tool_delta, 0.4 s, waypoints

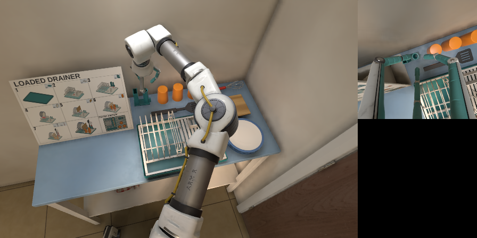R -117 736 656, -3 95 31, 80 21 -56, 41, tips 0 -27 199, 23 14 199, -23 13 200. Base. Camera 899, 4 84 54, 100 -5 0

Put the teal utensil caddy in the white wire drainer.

R498491538502505511500i500500500m500500500 B500500500
